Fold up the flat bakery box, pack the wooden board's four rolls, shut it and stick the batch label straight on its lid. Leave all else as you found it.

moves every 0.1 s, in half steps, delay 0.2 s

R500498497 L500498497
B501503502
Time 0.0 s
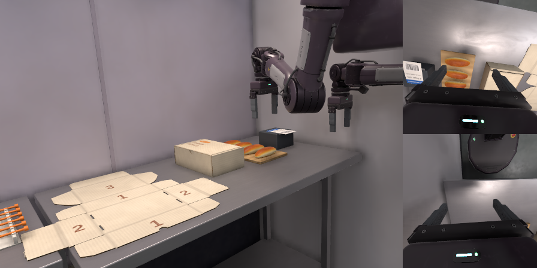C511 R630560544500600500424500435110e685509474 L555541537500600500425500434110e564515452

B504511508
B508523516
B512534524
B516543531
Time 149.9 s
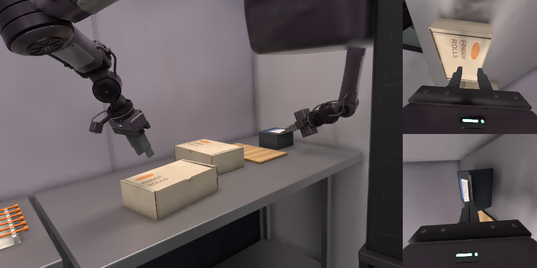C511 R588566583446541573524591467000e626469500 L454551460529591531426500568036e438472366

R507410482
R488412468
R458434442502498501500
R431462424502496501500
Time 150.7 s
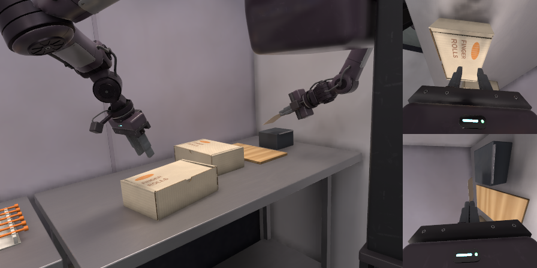C511 R574545564444541572526591467000e641450494 L454551461529591531426500568036e438472366

R418498405
R417498407500496503500e466532524
R416498408502494501500e454538529
R414498410503494503500
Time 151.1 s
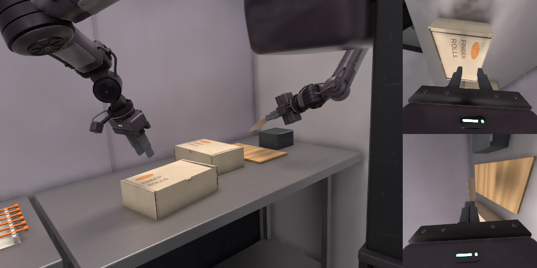C511 R556545544442540571525592469000e636455497 L454551461528591531426500568036e438472366

R417500407
R417500407502496501500
R417500407502496501500
R418500405502496501500e438586491
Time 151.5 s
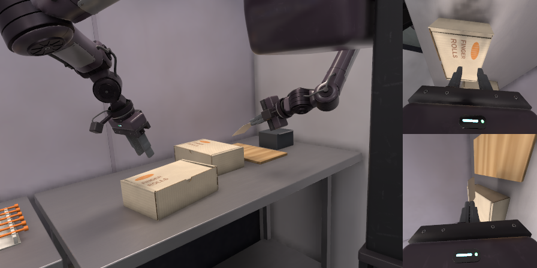C511 R537545525439539569525592471000e624467502 L454551461529591531426500568036e438472366

R417498407503496503500e454596471
R419498408503496503500e461602450
R419498408502496501500e463602436
R419498408502494501500e463598420
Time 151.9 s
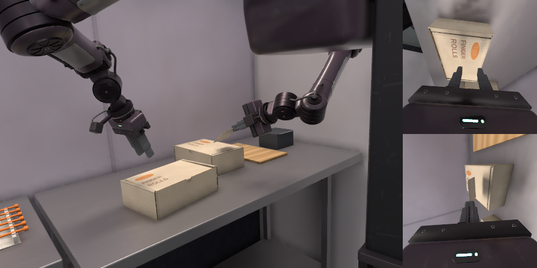C511 R518545505436537568525593473000e612488496 L454551461529591531426500568036e438472366

R419498408503494503500e464594405
R419500408e463588391
R419500408502496501500e459574379
R425508416502496501500e465558379
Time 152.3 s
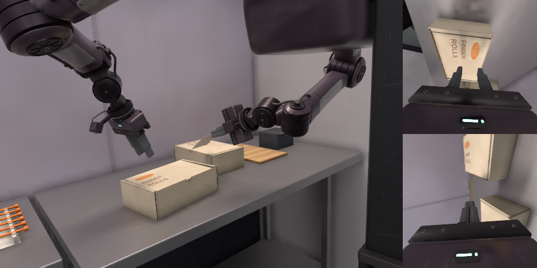C511 R499545485434535566525594475000e604509476 L454551460529591531426500568036e438472366

R437524432502496501500e463538402
R457526455
R482512481
hold
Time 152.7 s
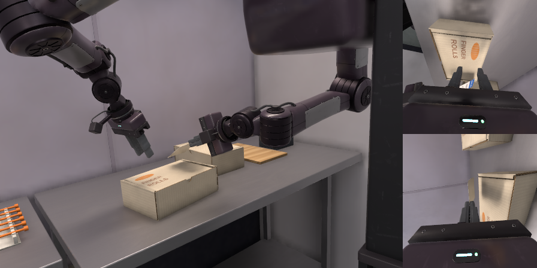C511 R483549469432535565525594476000e596518455 L454551460529591531426500568036e438472366

hold
hold
hold
hold
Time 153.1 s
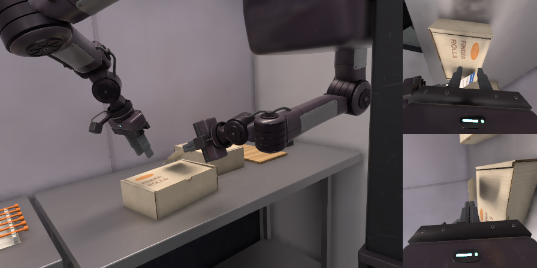C511 R482550468432534565525594476000e596518455 L454551460529591531426500568036e438472366

R504500501
hold
hold
hold
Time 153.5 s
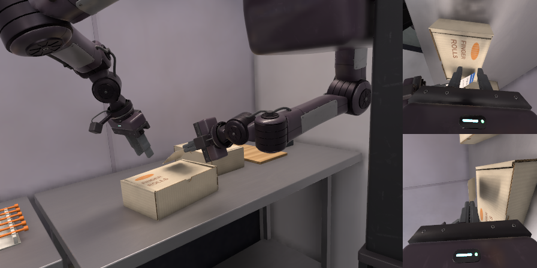C511 R482550468432534565525594476000e596518455 L454551460529591531426500568036e438472366

R503514500 L523502525501502496464
R503528500 L541506554502504491500
R507532498 L547510565502504491500
R510530495 L545510563502504491500
